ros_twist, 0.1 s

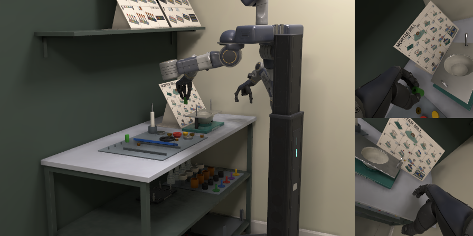R 354 -398 151, 0 0 -100, 100 0 0, 84, tips 15 -3 124, 23 96 125, 7 96 125, -10 40 66, -22 39 60. L 499 11 214, 0 1 -100, -96 30 0, 13, tips 16 -31 124, 24 -58 125, 6 -60 125, -10 -42 56, -22 -41 51. Base. Camera -1113 2171 644, 60 -77 -20, -79 -61 -1

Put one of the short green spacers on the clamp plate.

right_twist: {linear: {x: 0.000, y: 0.000, z: 0.000}, angular: {x: 0.00, y: 0.00, z: 0.00}}
right_gripper: {position: 0.084}
right_thumb: {thumb_x: 0.000, thumb_y: 0.000, thumb_z: 0.000}
right_index: {index_x: 0.000, index_y: 0.000, index_z: 0.000}
right_middle: {middle_x: 0.000, middle_y: 0.000, middle_z: 0.000}
right_ring: {ring_x: 0.000, ring_y: 0.000, ring_z: 0.000}
right_little: {little_x: 0.000, little_y: 0.000, little_z: 0.000}
left_twist: {linear: {x: 0.013, y: -0.231, z: 0.049}, angular: {x: 0.00, y: 0.00, z: -0.36}}
left_gripper: {position: 0.000}
left_thumb: {thumb_x: 0.000, thumb_y: 0.000, thumb_z: 0.000}
left_index: {index_x: 0.000, index_y: 0.000, index_z: 0.000}
left_middle: {middle_x: 0.000, middle_y: 0.000, middle_z: 0.000}
left_ring: {ring_x: 0.000, ring_y: 0.000, ring_z: 0.000}
left_little: {little_x: 0.000, little_y: 0.000, little_z: 0.000}
cmd_vel: {linear: {x: 0.000, y: 0.000}, angular: {z: 0.00}}
